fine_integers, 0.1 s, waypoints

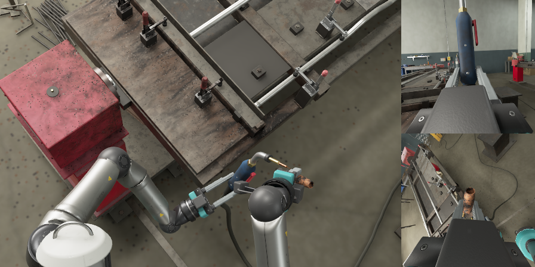R 549 -62 1336, 66 3 -75, -60 -58 -55, 20. L 526 50 1018, 94 -18 31, -20 -98 3, 38. Camera 122 -89 2372, 29 22 -93, 76 -64 9
54902,-6219,133618,-23644,12075,-8633,1960,52625,4991,101760,17483,-1404,23918,3780

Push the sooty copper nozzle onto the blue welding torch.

54769,-6308,133564,-23634,12084,-8642,37,52603,4971,102013,17369,-1412,23989,35
